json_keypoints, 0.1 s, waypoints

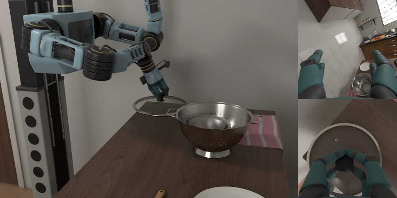R 437 65 78, 33 27 -90, 64 -77 0, 0, tips 20 -10 127, 19 4 128, -19 2 128, -19 -17 128. L 464 -11 590, 53 -85 5, -73 -49 -48, 112, tips 19 66 131, 19 -66 131, -19 -66 131, -19 66 131. Camera 780 -1188 496, -29 90 -31, 95 30 -2
{"right": {"points": [398.1, 32.5, 186.6, 431.0, 72.8, 78.0, 443.8, 57.4, 78.0], "thumb": [20.5, -10.1, 127.0], "index": [18.6, 3.7, 127.9], "middle": [-18.6, 2.4, 128.2], "ring": [-18.6, -16.6, 128.1]}, "left": {"points": [400.5, 91.0, 584.2, 416.0, -42.5, 558.6, 512.4, 21.5, 621.5], "thumb": [18.6, 66.1, 131.0], "index": [18.6, -66.1, 131.0], "middle": [-18.6, -66.1, 131.0], "ring": [-18.6, 66.1, 131.0]}}

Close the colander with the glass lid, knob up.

{"right": {"points": [401.2, 30.6, 248.4, 433.7, 70.2, 139.4, 446.5, 54.8, 139.5], "thumb": [18.2, 10.6, 114.9], "index": [18.6, -30.6, 97.6], "middle": [-18.6, -33.1, 95.9], "ring": [-18.6, 20.6, 103.8]}, "left": {"points": [400.0, 91.4, 584.5, 415.5, -42.1, 558.7, 512.1, 21.9, 621.2]}}
